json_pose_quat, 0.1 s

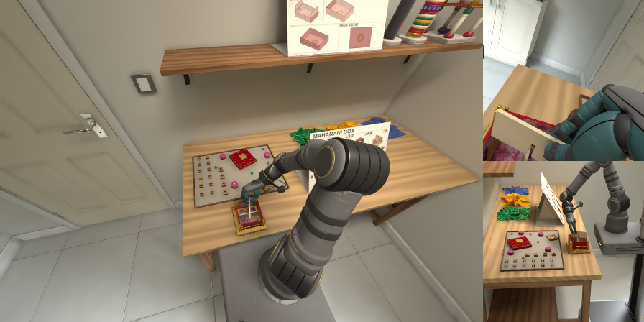R 312 40 110, -35 17 -92, 29 95 7, 0, tips 13 32 104, 17 44 106, 4 45 105. Base. Camera 16 141 715, 65 -15 -75, -23 -97 0
{"arm": {"position": [0.312, 0.040, 0.110], "rotation": [0.187, -0.139, -0.970, -0.063], "gripper": 0.000, "thumb": [0.013, 0.032, 0.104], "index": [0.017, 0.044, 0.106], "middle": [0.004, 0.045, 0.105]}, "base": [0.000, 0.000, 0.000]}

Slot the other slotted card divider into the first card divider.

{"arm": {"position": [0.311, 0.040, 0.103], "rotation": [0.188, -0.121, -0.973, -0.059], "gripper": 0.001, "thumb": [0.014, 0.042, 0.101], "index": [0.017, 0.040, 0.105], "middle": [0.004, 0.043, 0.104]}}
